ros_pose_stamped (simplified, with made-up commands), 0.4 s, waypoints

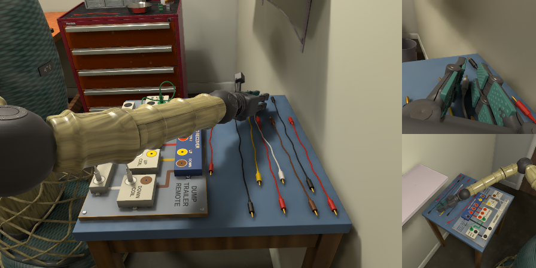R 822 145 39, 38 86 -34, 92 -40 0, 21. Camera 850 -690 493, -21 79 -58, 97 23 -3
pose: {position: {x: 0.8219, y: 0.1451, z: 0.0385}, orientation: {x: -0.686, y: -0.449, z: -0.480, w: 0.312}}
gripper: {position: 0.0210}

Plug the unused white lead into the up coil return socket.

pose: {position: {x: 0.8221, y: 0.1457, z: 0.0252}, orientation: {x: -0.686, y: -0.449, z: -0.480, w: 0.312}}
